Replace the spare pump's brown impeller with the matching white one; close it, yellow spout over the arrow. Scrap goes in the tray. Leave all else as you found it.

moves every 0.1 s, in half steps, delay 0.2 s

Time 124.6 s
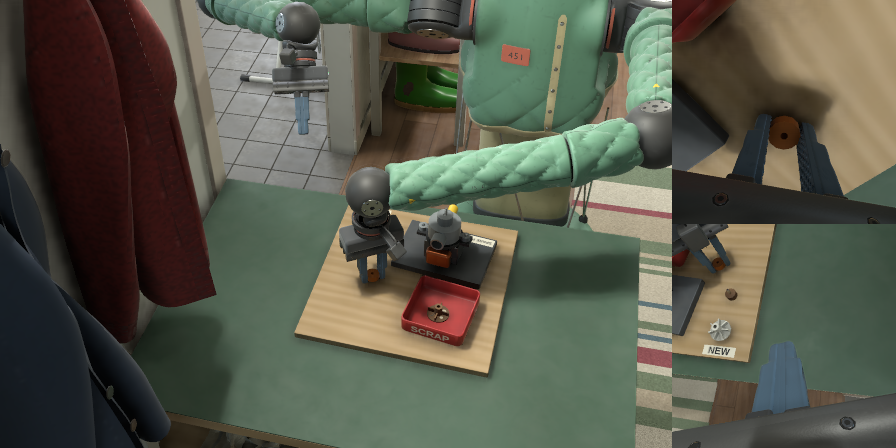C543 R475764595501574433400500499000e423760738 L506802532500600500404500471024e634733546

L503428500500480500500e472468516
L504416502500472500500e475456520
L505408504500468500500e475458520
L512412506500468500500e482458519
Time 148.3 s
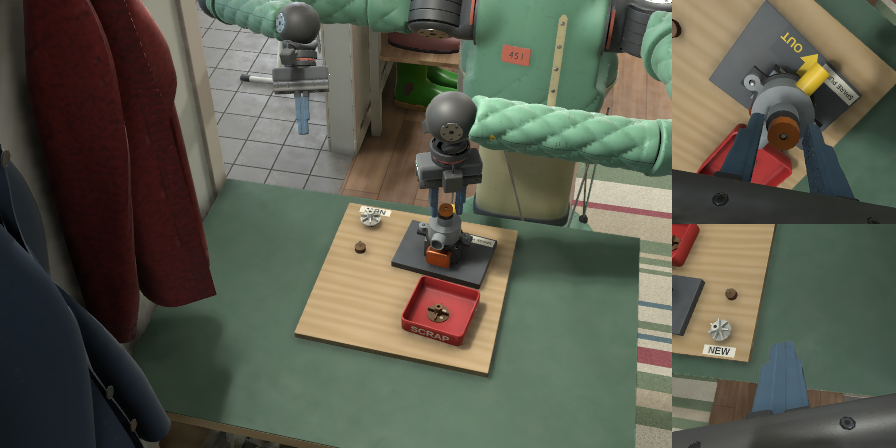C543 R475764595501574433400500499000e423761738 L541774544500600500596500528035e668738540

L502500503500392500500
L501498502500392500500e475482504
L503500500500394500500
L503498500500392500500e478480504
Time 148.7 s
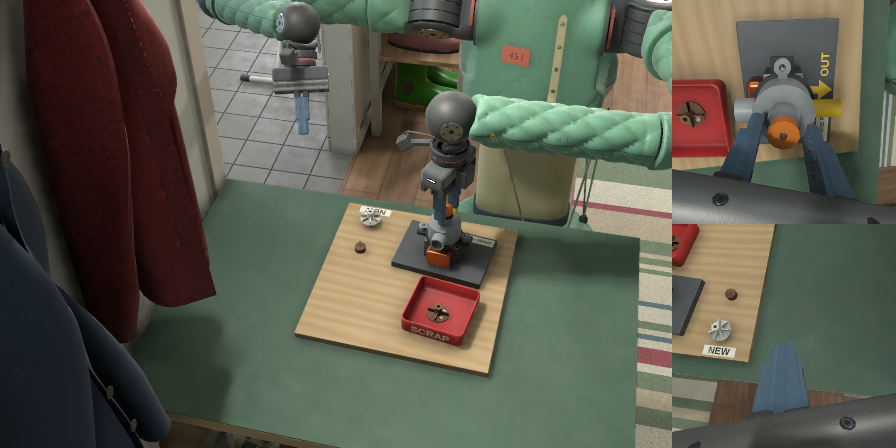C543 R475764595501574433400500499000e423761738 L541774544500600500545500589035e669734541

L501500502500392500500
L501498502498390501500e479476506
L504500502498390501500
L504496502501392502500e479476506
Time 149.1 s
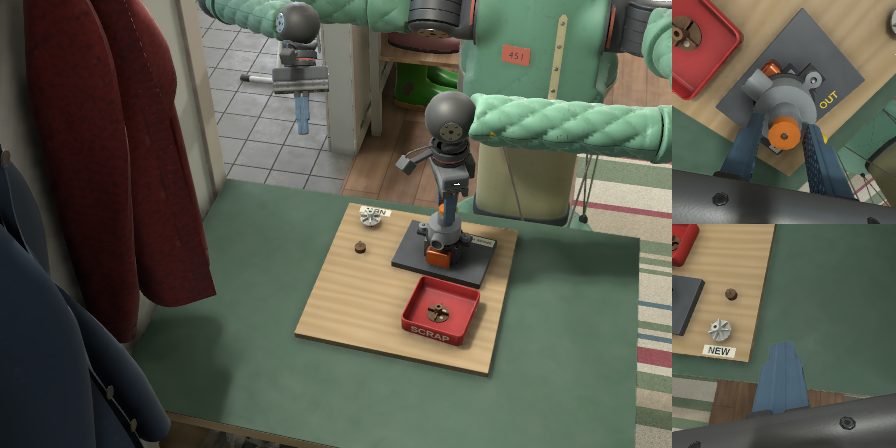C543 R475764595501574433400500499000e423760738 L541774544500600500467500594035e669729542

L504500502501392502500
L503498500500392500500e475476507
L501500502500394500500
L501500502500392500500e476474508
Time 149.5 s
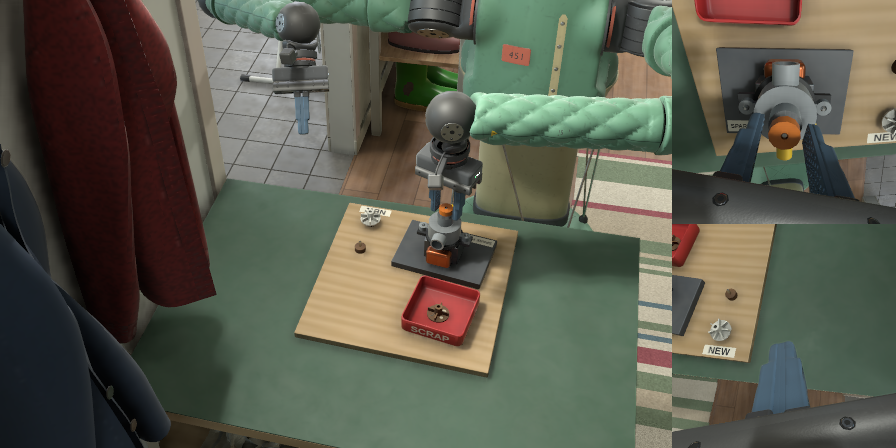C543 R475764595501574433400500499000e423760738 L541774544500600500405500531035e670724543

L503498500500390500500
L503498500498390501500e475470510
L504500502498394501500
L502498503500400500500e475474510
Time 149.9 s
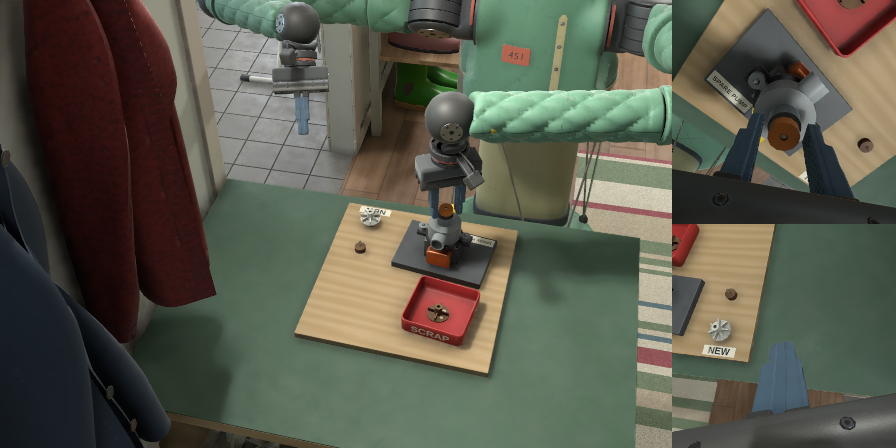C543 R475764595501574433400500499000e423760738 L541774544500600500408500462035e670718545

L503500500501412502500
L501498502498442501500
L503500500500476500500
hold
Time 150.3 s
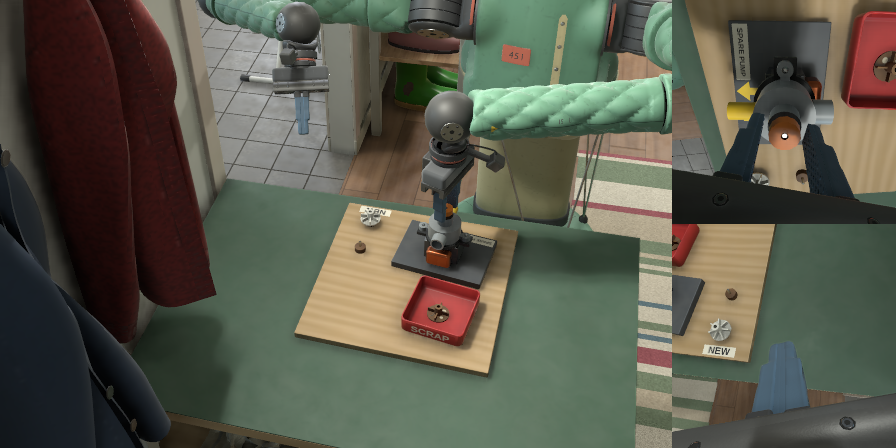C543 R475764595501574433400500499000e423760738 L541774544500600500453500412035e670713546

L503498500500500500482
L504498502
hold
hold
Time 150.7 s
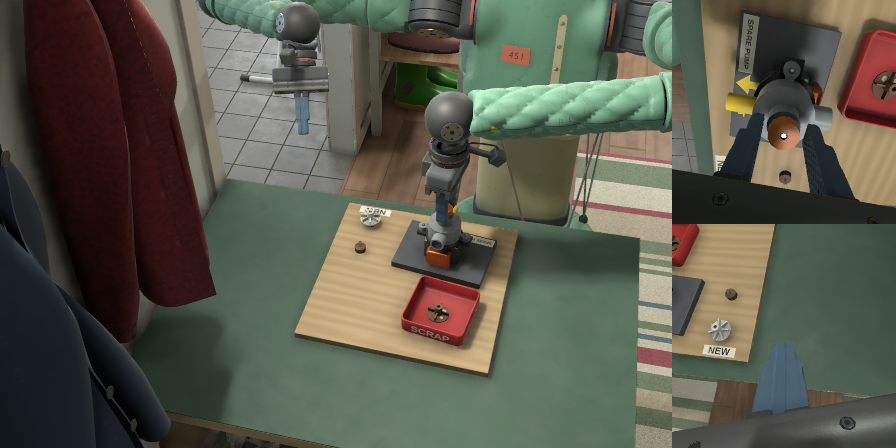C543 R475764595501574433400500499000e423760738 L541774544500600500458500409031e670713546

L503500500500504500500
L503500500500532500500e476508498
L504500502500568500492
L504500502500592500500
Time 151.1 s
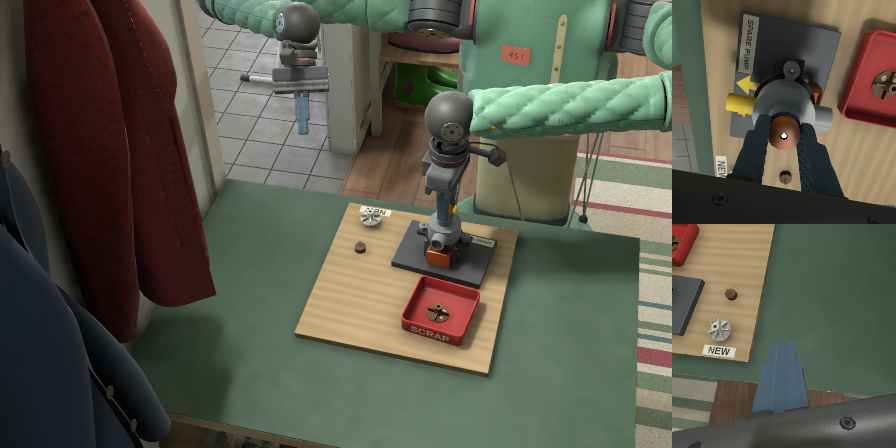C543 R475764595501574433400500499000e423760738 L541774544500600500449500414025e670713546

L503500500500604500500e474532490
L503500500500606500500
L503500500500608500500
L503500500500606500500e474530492
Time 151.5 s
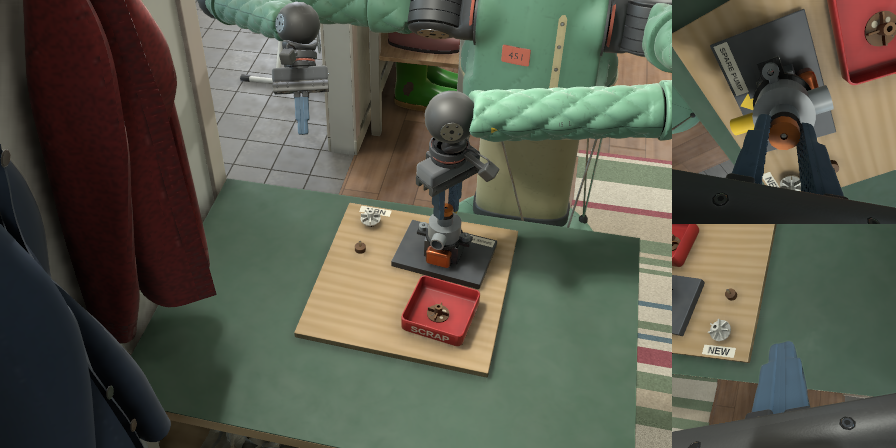C543 R475764595501574433400500499000e423760738 L541774544500600500408500461025e670719544

L503500500500608500500
L503500500500608500500e471524495
L503500500500610500500
L503500500500608500500
